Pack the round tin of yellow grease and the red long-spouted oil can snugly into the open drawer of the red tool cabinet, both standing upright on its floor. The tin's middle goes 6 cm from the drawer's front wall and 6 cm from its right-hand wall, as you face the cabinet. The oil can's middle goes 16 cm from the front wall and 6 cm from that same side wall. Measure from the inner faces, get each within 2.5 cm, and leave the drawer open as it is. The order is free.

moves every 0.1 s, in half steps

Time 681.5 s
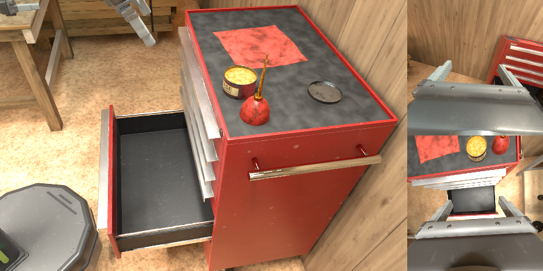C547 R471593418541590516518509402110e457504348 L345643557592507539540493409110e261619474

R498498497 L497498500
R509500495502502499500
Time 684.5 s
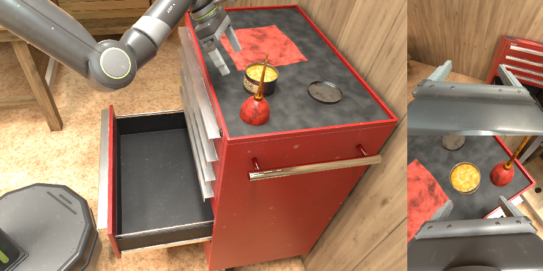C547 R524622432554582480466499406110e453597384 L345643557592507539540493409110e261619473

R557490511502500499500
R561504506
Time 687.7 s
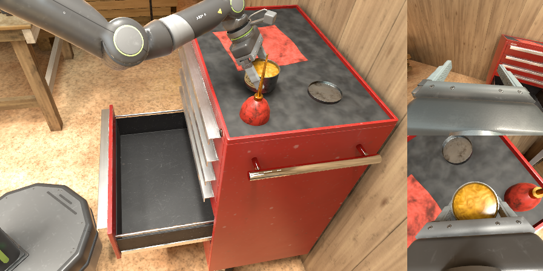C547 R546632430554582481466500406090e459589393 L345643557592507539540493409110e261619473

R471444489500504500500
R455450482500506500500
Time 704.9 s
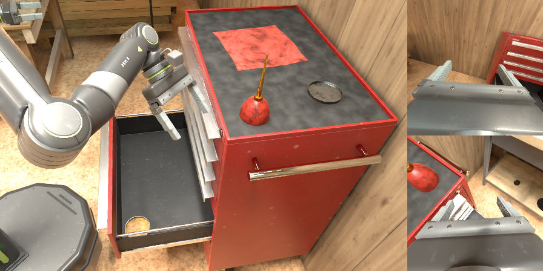C547 R499633386556574463443502418102e444593337 L345652557592507539540493409110e261628474

R567424547496470495500
R570426547498470497500
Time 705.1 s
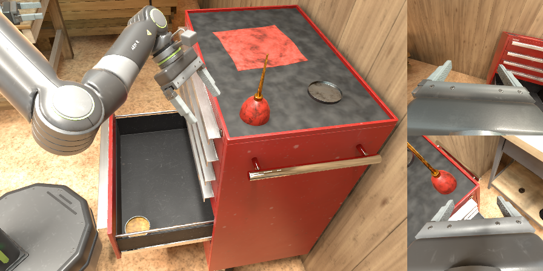C547 R507625391561573469453501412102e450587339 L345652557592507539540493409110e261628474

R570426547498470497500
R567428547499470496500
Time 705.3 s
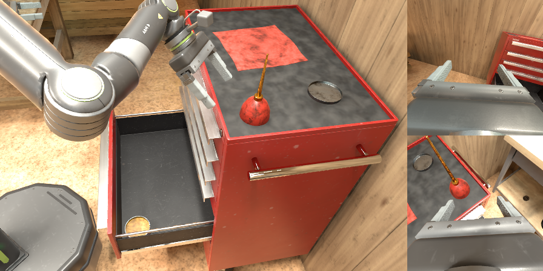C547 R515617396564572475464500407102e455581341 L345652557592507539540493409110e261628474

R558436541499474496500
R543450530500480497500
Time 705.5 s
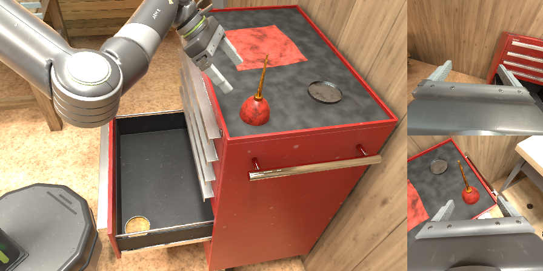C547 R522609401568571481473500404102e458577343 L345652557592507539540493409110e261628473

R526468518500488497500
R508484507
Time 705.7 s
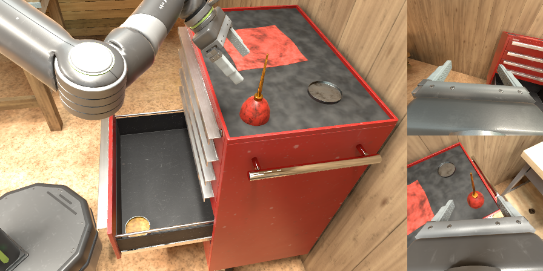C547 R525606403569571485478500402102e459574344 L345652557592507539540493409110e261628473

R497494500500498500500
hold
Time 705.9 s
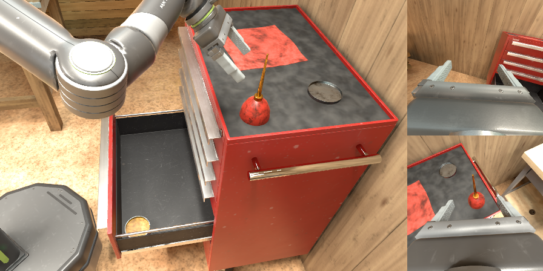C547 R526605404569571485479500402102e460574344 L345652557592507539540493409110e261628473

hold
R506510498500500500460
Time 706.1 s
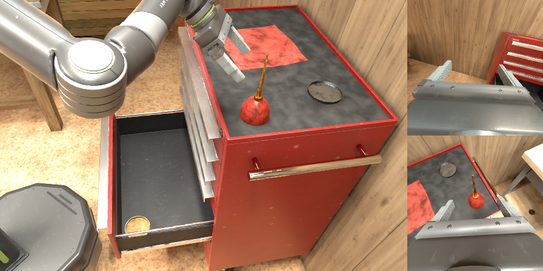C547 R526605403569571485479500402102e460574344 L345652557592507539540493409110e261628473

R518524496500500500460
R528534494500500497460
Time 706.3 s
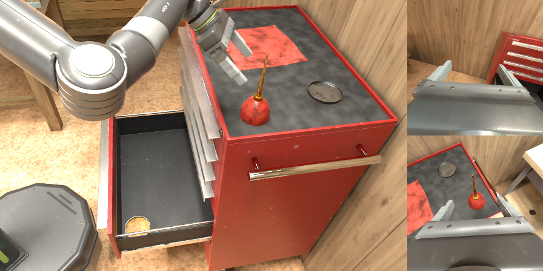C547 R528608403569571485479500402102e459577345 L345652557592507539540493409110e261628473

R534540491
R533540490500500500460
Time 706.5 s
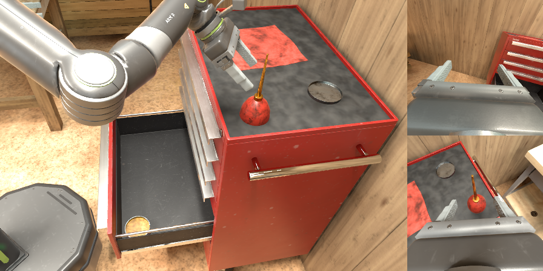C547 R532613402569570485479500402080e458581346 L345652557592507539540493409110e261628474

R529534492500500500470
R525526493
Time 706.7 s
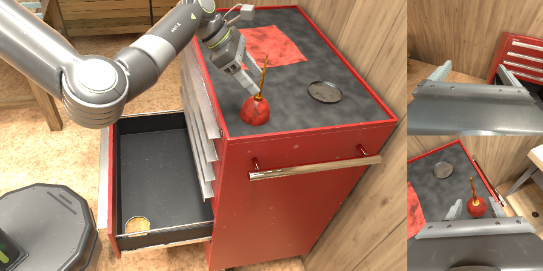C547 R536617401569571485479500402057e458584348 L345652557592507539540493409110e261628474

R521520494
R515514496
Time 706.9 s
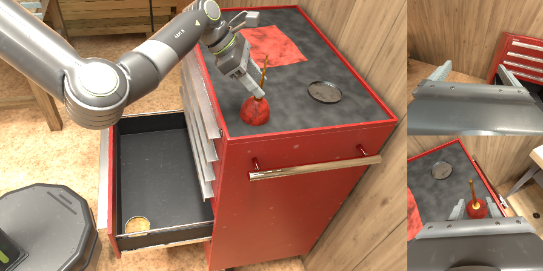C547 R539620401569571485479500402050e457586350 L345652557592507539540493409110e261628473

R509510495
R503504498
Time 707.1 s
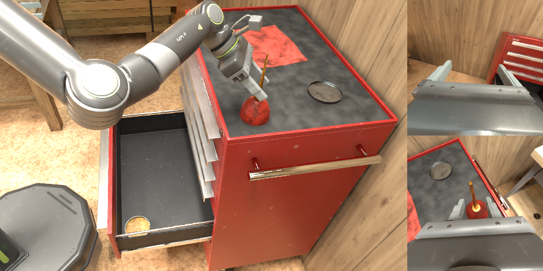C547 R540621401569571485479500402050e457587350 L345652557592507539540493409110e261628473

hold
hold
hold
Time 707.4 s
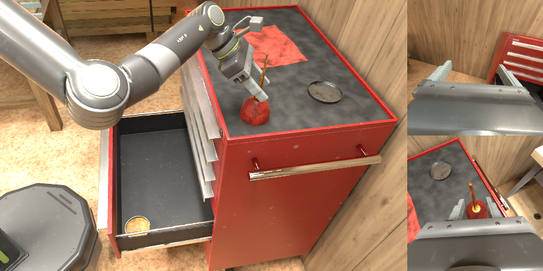C547 R540622401569571485479500402050e457587351 L345652557592507539540493409110e261628473

hold
R496496498
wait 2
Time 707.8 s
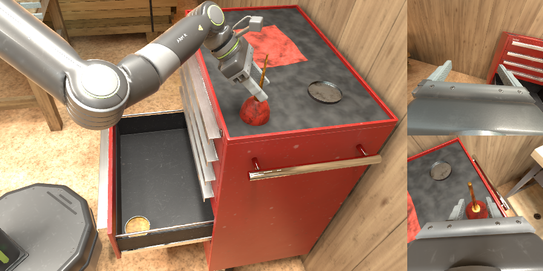C547 R540622400569571485479500402050e457587350 L345652557592507539540493409110e261628473

hold
R497496500500500500460
R497496500500500500460
R496498498500502500460
hold
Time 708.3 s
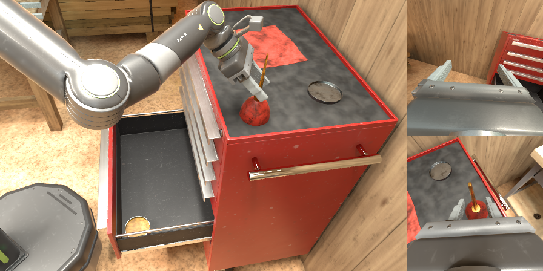C547 R540622400569571485479500402050e457587350 L345652557592507539540493409110e261628473

hold
R497496500500500500460
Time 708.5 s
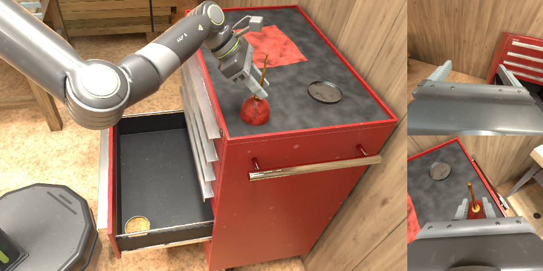C547 R540622400569571485478500402026e457587351 L345652557592507539540493409110e261628473

hold
hold
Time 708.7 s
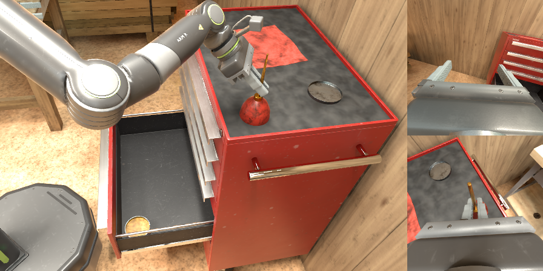C547 R540621400569571485478500402009e457587351 L345652557592507539540493409110e261628473

R497498500
hold
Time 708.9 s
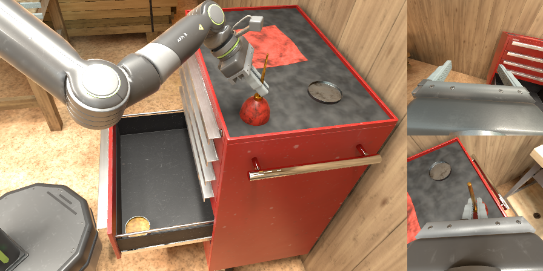C547 R540621400569571485478500402008e457587351 L345652557592507539540493409110e261628473

R497492500
R497484500
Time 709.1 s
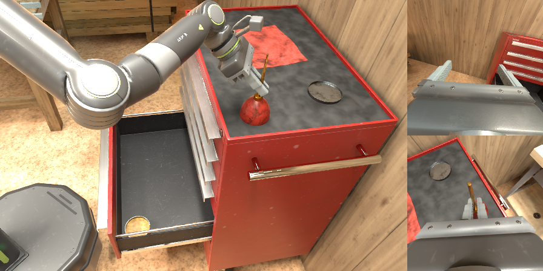C547 R540621400569571485478500402008e457587351 L345652557592507539540493409110e261628473

R496472501
R494460499
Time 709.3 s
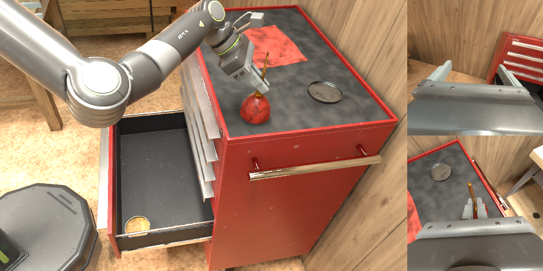C547 R540619401569571485478500402008e458585350 L345652557592507539540493409110e261628473

R487454500
R471452502499502498500
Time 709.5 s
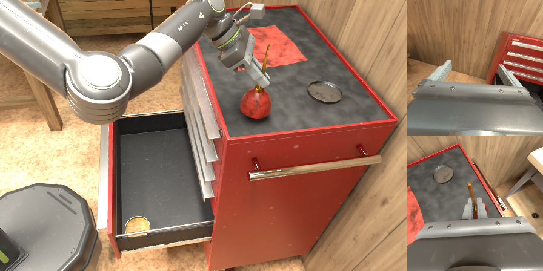C547 R539614401569571485478500402008e459581349 L345652557592507539540493409110e261628473

R451462502499504498500
R431478506500504500500
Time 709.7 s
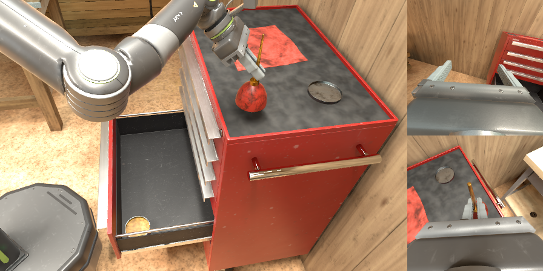C547 R534610401569570483477500403008e459578347 L345652557592507539540493409110e261628473

R415492505500506500500
R404502501500506500500
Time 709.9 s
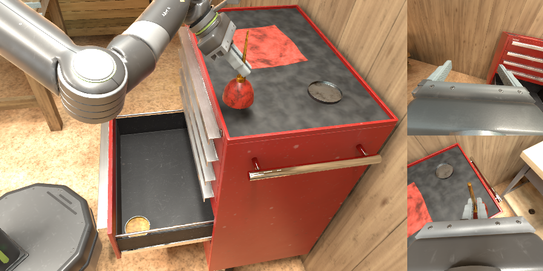C547 R525609402569570482475500403008e458578345 L345652557592507539540493409110e261628473

R399510497500506500500
R397520491500506500500
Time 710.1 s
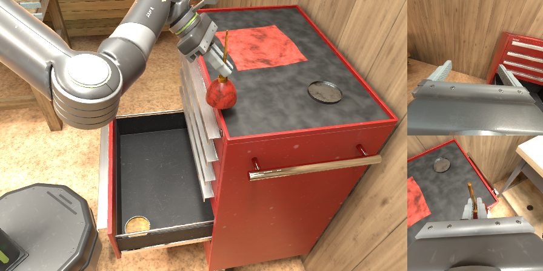C547 R514610402569570481473500404008e456579342 L345652557592507539540493409110e261628473

R402534485500508500500
R411552480500508500500
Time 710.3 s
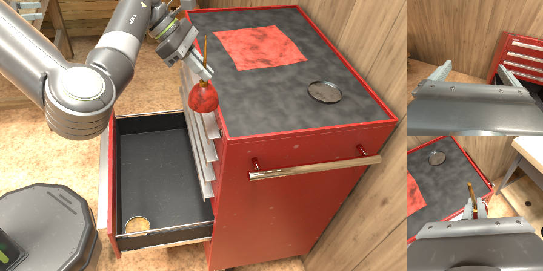C547 R504614400568570479471500404008e453584341 L345652557592507539540493409110e261628473

R424568478501508502500
R439582477501510502500
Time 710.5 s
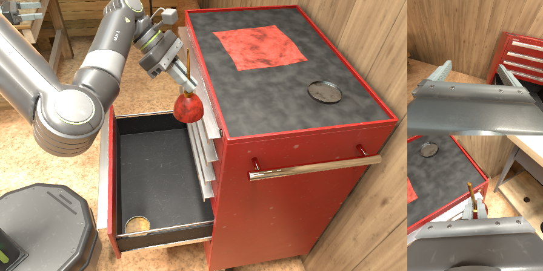C547 R495621398567570477468500405008e446594339 L345652557592507539540493409110e261628474

R453590478501510502500
R464596483500510500500
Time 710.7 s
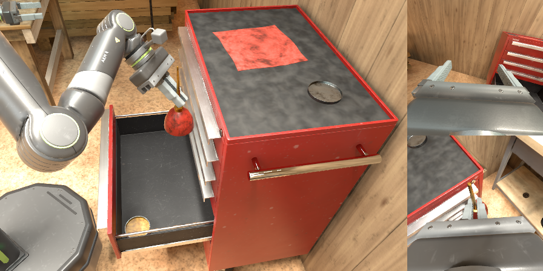C547 R490632396566571475464500407008e436604340 L345652557592507539540493409110e261628474

R475600487500510500500
R481600492500510500500
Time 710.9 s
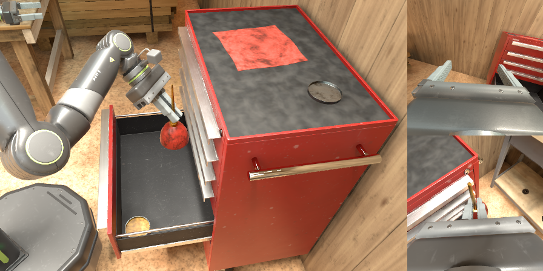C547 R487643394565571472460500408008e426614342 L345652557592507539540493409110e261628474

R485600494500512500500
R486600498500512500500
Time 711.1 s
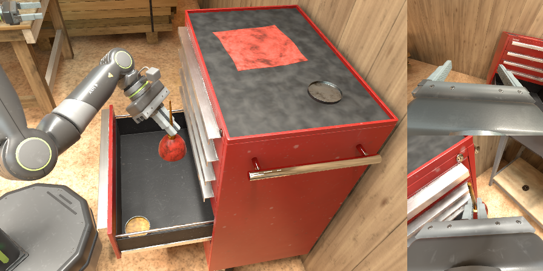C547 R486655394564571469456500410008e417620346 L345652557592507539540493409110e261628474

R486600501500510500500
R484600502500510500500
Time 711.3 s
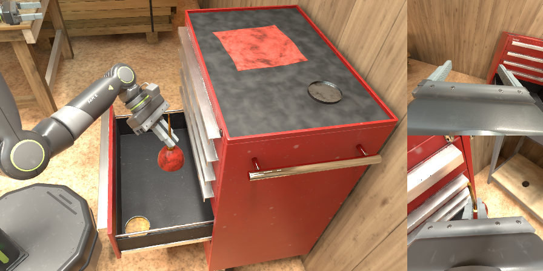C547 R485666394562570466452500412008e411625351 L345652557592507539540493409110e261628474

R481600505502510499500
R478600504502508499500
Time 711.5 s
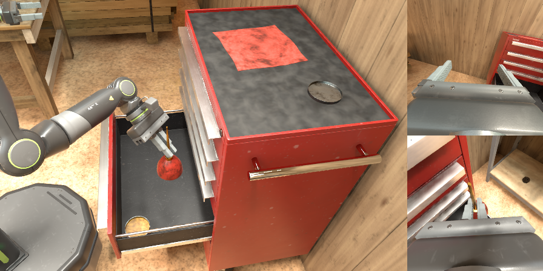C547 R483678395561570464449500414008e406629356 L345652557592507539540493409110e261628474

R478598504501508502500
R478594507501508502500
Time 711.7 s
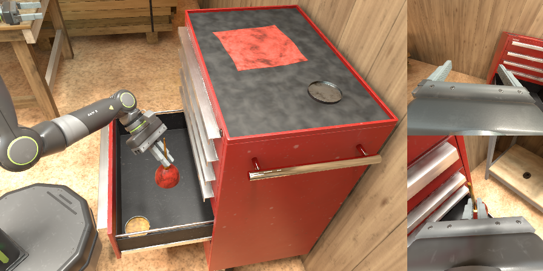C547 R480689395560570462446500416008e403631361 L345652557592507539540493409110e261628474

R479578506500508500500
R482556504
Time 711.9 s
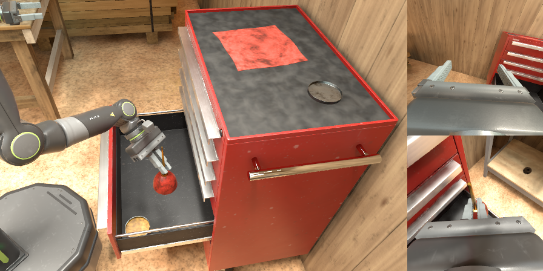C547 R478699396559570460444500417008e401633367 L345652557592507539540493409110e261628474

R488534501501502502500
hold
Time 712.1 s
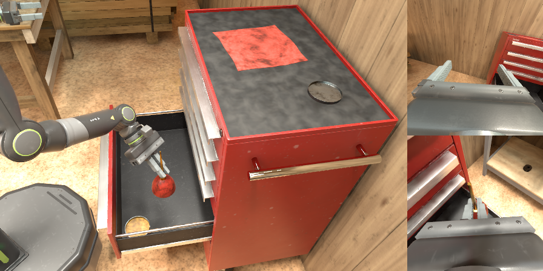C547 R477703396558571460443500418008e401633369 L345652557592507539540493409110e261628474

R499500498
hold
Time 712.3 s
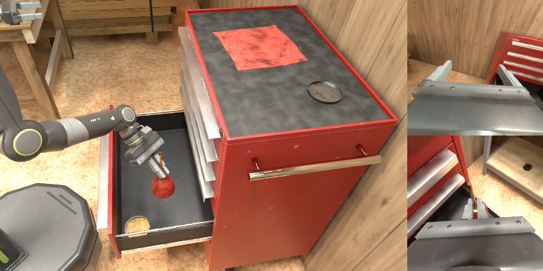C547 R477703396558571460443500418008e401633369 L345652557592507539540493409110e261628474

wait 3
R502500499
hold
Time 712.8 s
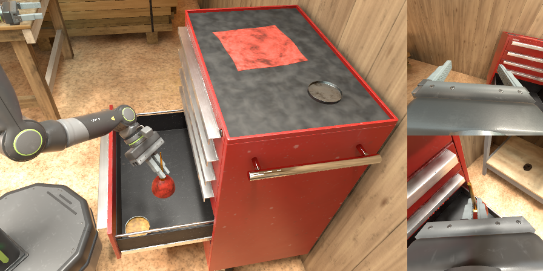C547 R477703396558571460443500418008e401633369 L345652557592507539540493409110e261628474

hold
hold
R499500498 L499502498
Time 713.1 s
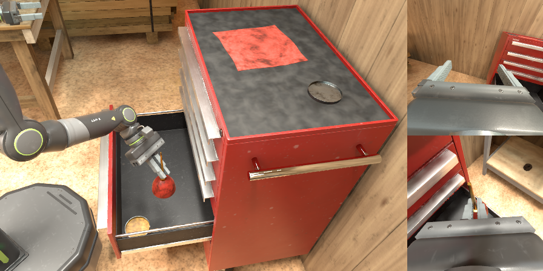C547 R477703396558571460443500418008e401633369 L345652557592507539540493409110e261628474

R499510498e502512503 L499510498e501512502
R500522500e501524502 L499520498e501524502
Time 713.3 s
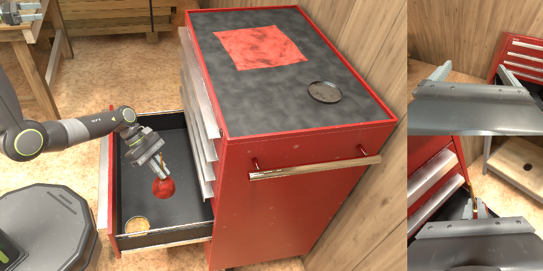C547 R477705396558571460443500418008e401634369 L345653557592507539540493409110e262629474

R500532500e501536502 L499530498e501536502
R499540498e501540504 L499540498e502540503
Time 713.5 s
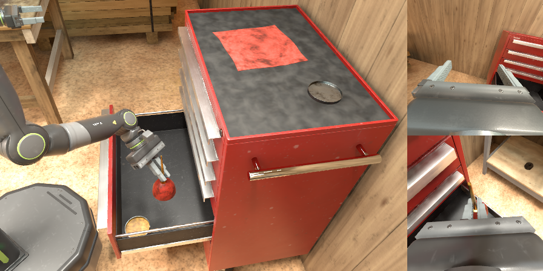C547 R477708396558571460443500418008e402638369 L345657557592507539540493409110e261633474

R499548498e501542507 L499550498e507542502
R499546498e501540507 L499548498e507542502
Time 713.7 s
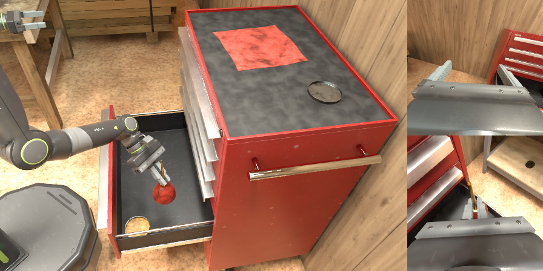C547 R477714396558571460443500418008e402642370 L345663557592507539540493408110e262638474

R500540500e501540504 L499540498e504540502
R500538500e501540504 L500536500e502540503
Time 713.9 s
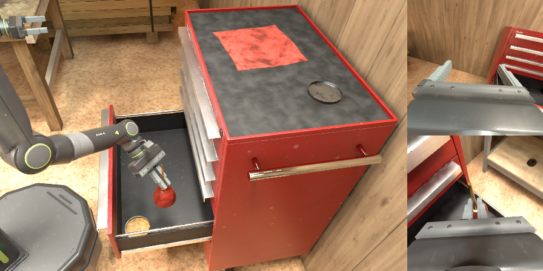C547 R477719396558571460443500418008e402647370 L345668557592507539540493408110e262642474

R499536498e501540502 L499534498e501540502
R499536498e500540500 L499536498e501540502
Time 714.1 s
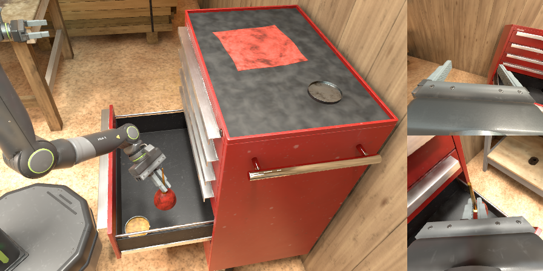C547 R477723396558571460443500418008e402651370 L345672557592507539540493409110e262647474

R499538498e501540502 L499540498e501540502
R499538498e500540503 L499540498e504540502
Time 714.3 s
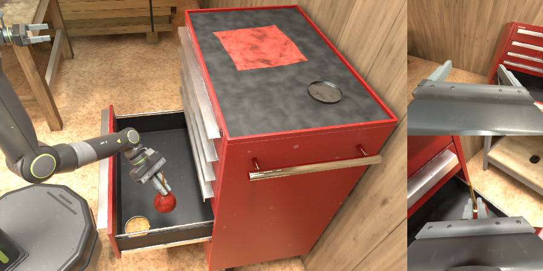C547 R477728396558571460443500418008e402656370 L345677557592507539540493409110e262651474

R499536498e501540502 L500536497e501540502
R499538498e501540502 L499538498e501540502
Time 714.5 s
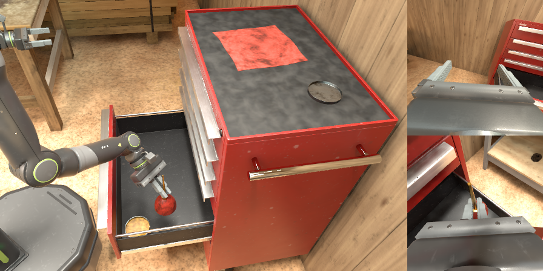C547 R477732396558571460443500418008e402660370 L345681557592507539540493408110e262656474

R499538498e501540502 L499538498e501540502
R500536500e502540503 L500536500e501540502
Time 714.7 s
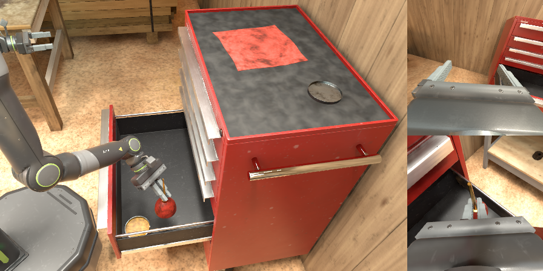C547 R477737396558571460443500418008e402665370 L345685557592507539540493409110e262660474

R500536500e501540502 L500536500e501540502
R500538500e501540502 L499538498e501540502
